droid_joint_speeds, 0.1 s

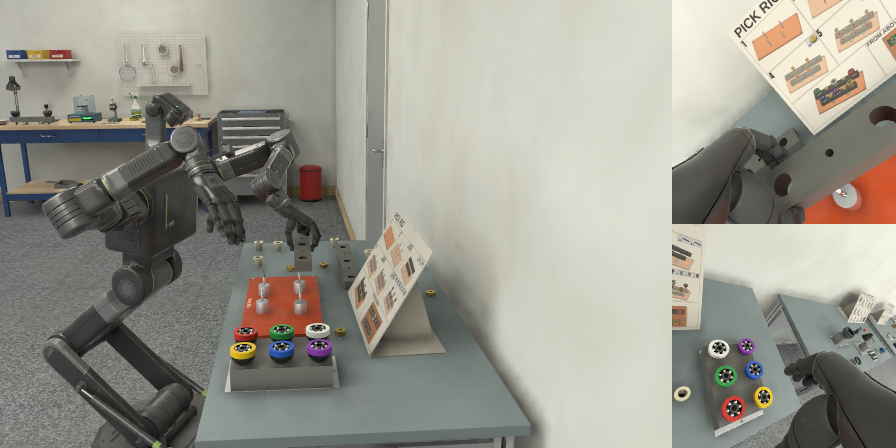R joints 132 71 -93 101 -104 97 -128, 473 -431 322, 0 0 -100, 88 -47 0, 96, tips 15 -12 123, 21 106 124, 4 106 125, -13 107 122, -28 104 102. L joints 118 20 -107 109 71 -87 110, 489 50 145, 0 1 -100, -94 -35 0, 44, tips 15 -18 124, 24 -77 126, 7 -77 126, -10 -42 56, -22 -42 51. Torso joints 226. Base. Camera 1093 -1653 706, -27 93 -26, 96 28 -1

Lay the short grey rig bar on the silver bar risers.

[0.02, -0.01, 0.02, -0.01, 0.01, 0.03, -0.01, 0.00, 0.000, 0.000, 0.000, 0.000, 0.000, 0.000, 0.000, 0.000, 0.000, 0.000, 0.000, 0.000, 0.000, 0.000, 0.000, 0.06, -0.65, 0.14, -0.19, 0.24, -0.19, 0.39, 0.69, 0.000, 0.000, 0.000, 0.000, 0.000, 0.000, 0.000, 0.000, 0.000, 0.000, 0.000, 0.000, 0.000, 0.000, 0.000, -0.010, 0.000, 0.000, 0.00]
